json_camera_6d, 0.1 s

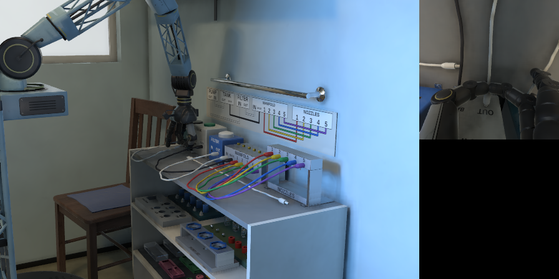R -102 28 2041, 1 98 22, -55 -18 82, 0, tips 0 -12 158, 30 94 177, 0 6 160, -30 101 174. Camera 491, 0 -98 -21
{"arm": {"position": [-0.102, 0.028, 2.041], "rotation": [-0.837, 0.125, -0.533, -0.548, -0.176, 0.818], "gripper": 0.000, "thumb": [0.000, -0.012, 0.158], "index": [0.030, 0.094, 0.177], "middle": [0.000, 0.006, 0.160], "ring": [-0.030, 0.101, 0.174]}}

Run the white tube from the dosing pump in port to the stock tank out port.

{"arm": {"position": [-0.099, 0.028, 2.042], "rotation": [-0.840, 0.124, -0.529, -0.543, -0.175, 0.821], "gripper": 0.000, "thumb": [0.000, 0.005, 0.146], "index": [0.030, 0.093, 0.177], "middle": [0.000, -0.020, 0.140], "ring": [-0.030, 0.095, 0.177]}}
